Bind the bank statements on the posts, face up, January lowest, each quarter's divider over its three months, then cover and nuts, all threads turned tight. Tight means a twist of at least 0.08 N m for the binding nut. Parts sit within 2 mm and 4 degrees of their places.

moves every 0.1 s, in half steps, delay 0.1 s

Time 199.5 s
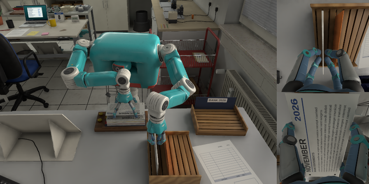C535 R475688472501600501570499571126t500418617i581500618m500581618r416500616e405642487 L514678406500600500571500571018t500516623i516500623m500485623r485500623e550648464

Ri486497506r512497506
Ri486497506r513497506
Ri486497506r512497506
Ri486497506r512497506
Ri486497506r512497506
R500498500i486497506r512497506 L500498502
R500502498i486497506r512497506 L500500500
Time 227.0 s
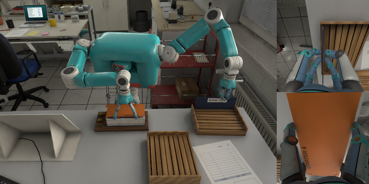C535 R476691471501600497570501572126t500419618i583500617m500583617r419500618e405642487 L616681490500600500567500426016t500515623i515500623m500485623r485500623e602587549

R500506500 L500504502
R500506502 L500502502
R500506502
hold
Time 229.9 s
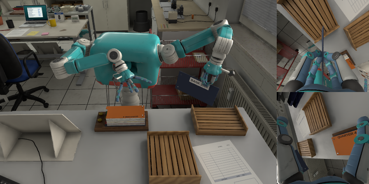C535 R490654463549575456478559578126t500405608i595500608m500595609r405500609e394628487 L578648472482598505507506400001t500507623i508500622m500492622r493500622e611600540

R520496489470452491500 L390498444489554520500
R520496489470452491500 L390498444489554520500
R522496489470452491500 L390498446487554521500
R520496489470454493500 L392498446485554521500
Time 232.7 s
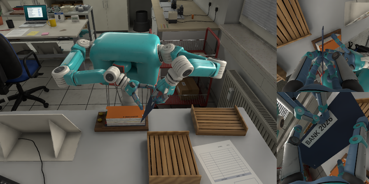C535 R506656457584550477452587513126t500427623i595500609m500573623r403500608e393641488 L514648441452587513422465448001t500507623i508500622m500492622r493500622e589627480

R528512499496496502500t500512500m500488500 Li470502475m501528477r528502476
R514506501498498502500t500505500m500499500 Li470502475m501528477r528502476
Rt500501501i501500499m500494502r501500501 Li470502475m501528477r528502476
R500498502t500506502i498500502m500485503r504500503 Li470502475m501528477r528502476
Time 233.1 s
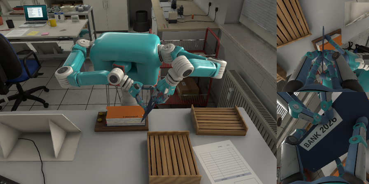C535 R511659456583551478450586510112t500438623i595500610m500563623r403500608e397641487 L514648441452587513422465448001t500507623i508500622m500492622r493500622e589627480

Rt500511502i495500504m500478502r507500505 Li470502475m501528477r528502476
Ri494500505m500481502r505500504 Li470502475m501528477r528502476
Rt500515501i494500505m500479500r505500504 Li470502475m501528477r528502476
Ri495500504r506500504 Li470502475m501528477r528502476
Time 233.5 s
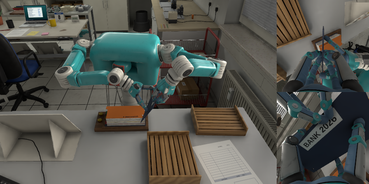C535 R510659456583551478450586510109t500438624i591500613m500560624r409500613e397641487 L514648441452587513422465448001t500507623i508500622m500492622r493500622e589627480

Li470502475m501528477r528502476
Ri496500503r506500504 Li470502475m501528477r528502476
Rr506500503 Li470502475m501528477r528502476
L500496502t500489493i483501489m501516490r516501489
Rr506500503 L502492502t500499500i499500500m500501500r501500500
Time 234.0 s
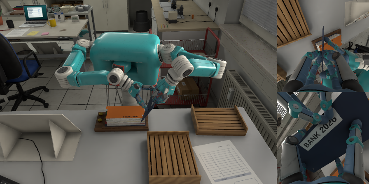C535 R510659456583551478450586510108t500439624i588500615m500561624r416500617e397641487 L514648441452587513422465448001t500507623i508500622m500492622r493500622e589627480

L502490502t500501500i501500500m500499500r499500500
L504490502t500502500i502500500m500498500r498500500
L506486500t500503499i503500499m500497499r497500499
L512478500t500506499i505500499m500495499r494500499
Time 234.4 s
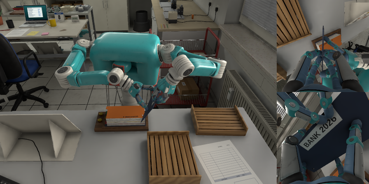C535 R511659456583551478450586510108t500438624i588500615m500560624r417500618e397641487 L515647441452587513422465448008t500510623i511500623m500489623r490500623e589627480

R498498502502502502500 L520474499498500496500t500506499i505500499m500495499r494500500
R494496506504508504500 L530476501498500490500t500504500i504500500m500495500r496500501
R484494509510516510500 L544480504495500482500i502500501m500498501
R475494513519526515500 L558484508493500474500m500500501
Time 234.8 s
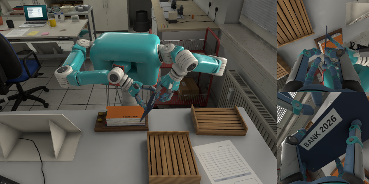C535 R510659457581553476449585515108t500439624i588500616m500560624r417500618e397641487 L520643440457589512421468448018t500515622i516500623m500484622r485500623e590624480

R467494517527536519500 L568484509493500468500
R461494522531544523500 L572484509493500466500
R457492522533546527500 L572484507491500464500e515462525
R457494522533546527500 L570486507491500466500e517452533
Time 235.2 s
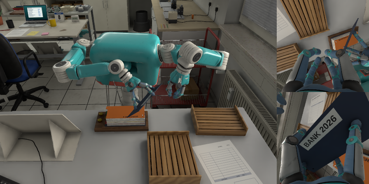C535 R503659460567568469446573542108t500439624i588500616m500560624r417500618e397633487 L534640441476597507415482450018t500516623i516500623m500484623r485500623e593619484

R457496522533548527500 L560486508493500470500e513460529
R459500522535548527500e522454503 L546490506495500478500e509470524
R459508520535546527500 L528494503495500486500e507482516
R457524520535546527500 L512494504e502492506
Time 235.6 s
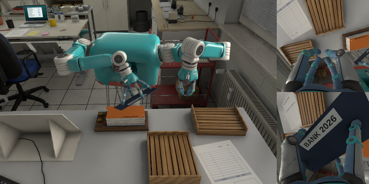C535 R491660465537589472458543580108t500438624i588500616m500560624r417500618e400623487 L548638442498600501413499450018t500516623i516500623m500484623r485500623e596610490

R457542520535546527500 L504496502500500498500
R459560520533546527500
R463568518529540525500 L500498502
R469570513525534521500
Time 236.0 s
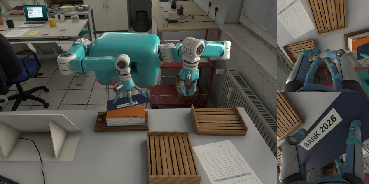C535 R481671469511599489484513598108t500438624i588500616m500560624r417500618e404622487 L549638442500600500413500450018t500516623i516500623m500484623r485500623e596609491

R478560509519524513500
R488546506510514508500
R494528504
R498510502
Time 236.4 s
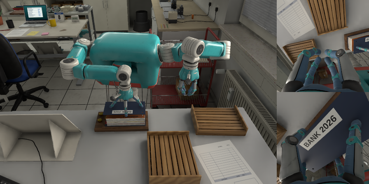C535 R477684471501600500499500600108t500438624i588500616m500560624r417500618e406629487 L549638442500600500413500450018t500516623i516500623m500484623r485500623e596609491

R500502502500500500500
hold
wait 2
R500498502
R502502502500500498500
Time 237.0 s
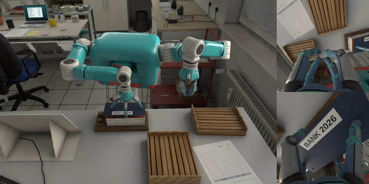C535 R477685471501600500499500600108t500438624i588500616m500560624r417500618e406630487 L549638442500600500413500450018t500516623i516500623m500484623r485500623e596609491

R502504502
R500500502500500498500
R500498502
R500500502
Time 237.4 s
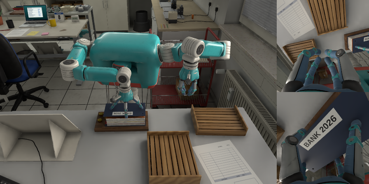C535 R477686471502600500499500600108t500438624i588500616m500560624r417500618e405630487 L549638442500600500413500450018t500516623i516500623m500484623r485500623e596609491

R500502502
R500504502
R500504502
R500504502
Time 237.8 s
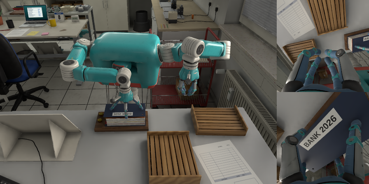C535 R477687471502600500499500600108t500438624i588500616m500560624r417500618e405631487 L549638442500600500413500450018t500516623i516500623m500484623r485500623e596609491

R500502502
R500502502
R500504502
R500504502
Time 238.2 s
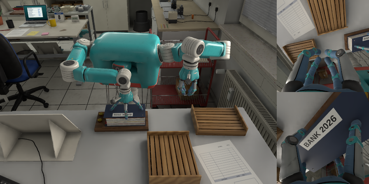C535 R477688471502600500499500600108t500438624i588500616m500560624r417500618e405632487 L549638442500600500413500450018t500516623i516500623m500484623r485500623e596609491

hold
hold
R500498500
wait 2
R500494502t500507501i499500501m500489501r502500501 Lt500508500i507500500m500493500r492500500
R500490502t500499500i501500500m500500501r500500501
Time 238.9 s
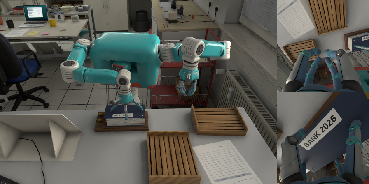C535 R477689471502600500499500600108t500439624i588500616m500560624r417500618e405632487 L549638442500600500413500450018t500516623i516500623m500484623r485500623e596609491

R502490502t500498500m500501500r501500500
R502490502t500497500m500502500r501500500
R500482502t500497500m500503500
R498468502t500493500i502500499m500508500r495500497 Lm500499500
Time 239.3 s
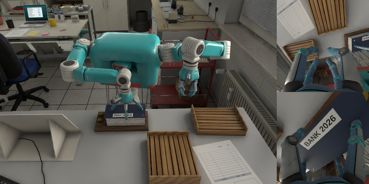C535 R477688471502600500499500600113t500436624i588500615m500562624r418500618e406632487 L549638442500600500413500450032t500523623i523500623m500478623r477500623e596609491

R500446502t500493500i505500496m500509500r493500496
R500422502i506500495r492500495
R498404504i506500495r493500495
R492394504r494500496
